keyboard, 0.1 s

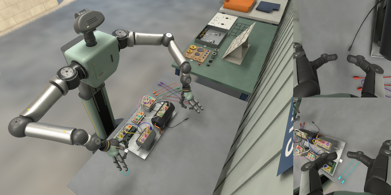R -147 998 476, 61 77 19, -11 32 -94, 22, tips 0 -21 129, 23 101 131, 0 19 130, -23 103 129. L 269 1116 856, 13 90 -41, -74 36 56, 22, tips 0 21 129, 23 -101 131, 0 -19 131, -23 -103 129. Base. Camera 1247, -3 75 66, 100 4 0

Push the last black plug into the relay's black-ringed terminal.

R> x1 L> d1 f10 i6 e2 l2
